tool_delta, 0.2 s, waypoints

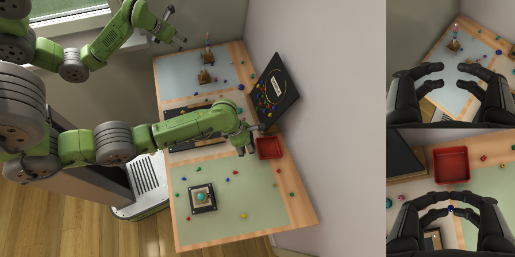R 148 748 302, 42 91 0, 1 0 -100, 0, tips 18 -8 130, 18 5 130, -18 12 131, -18 -12 131. L -110 603 713, 42 82 40, 69 0 -73, 22, tips 18 19 130, 18 -19 131, -18 -19 131, -18 19 131. Base. Camera 804, -8 89 45, 100 8 0

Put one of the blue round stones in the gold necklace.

R466458483504500494500t500501499i500497498m500496498r500504498 L500500500500500500501t500501500i500500500m500500500r500500500 B500500500
